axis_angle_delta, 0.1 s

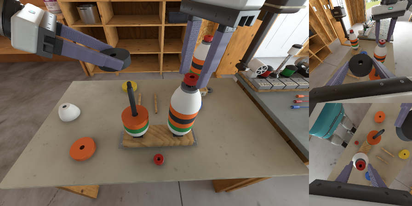R 406 -94 320, -3 5 -100, 90 44 0, 58. L 463 115 343, 40 -73 -56, -88 -47 -1, 89. Base. Head 0 46. Camera 150 0 490, 69 0 -72, 0 -100 0

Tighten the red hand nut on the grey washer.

right position: 0.1 0.0 -0.6; rotation: -0.88 -0.44 0.15 3.4; gripper: 2.5
left position: -4.1 -3.0 -0.2; rotation: 0.00 0.08 -1.00 6.5; gripper: 7.6
base: 0.0 0.0 0.0
